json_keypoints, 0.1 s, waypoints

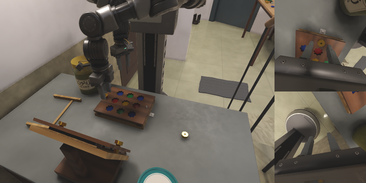R 352 -41 88, 0 0 -100, 87 -50 0, 42. L 555 -52 68, 0 0 -100, -100 5 0, 41. Base. Camera 1011 251 517, -72 -25 -65, -29 96 -4
{"right": {"points": [352.5, -41.0, 207.9, 325.5, -25.6, 88.0, 379.1, -56.3, 87.8]}, "left": {"points": [554.4, -51.6, 188.1, 524.2, -50.2, 68.0, 585.1, -53.3, 68.2]}, "base": [0.0, 0.0, 0.000]}

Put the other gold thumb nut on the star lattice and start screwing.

{"right": {"points": [393.2, -44.3, 208.0, 362.7, -38.2, 88.1, 423.4, -50.1, 88.0]}, "left": {"points": [571.7, 22.0, 193.9, 541.9, 18.1, 73.8, 602.3, 26.2, 74.0]}}
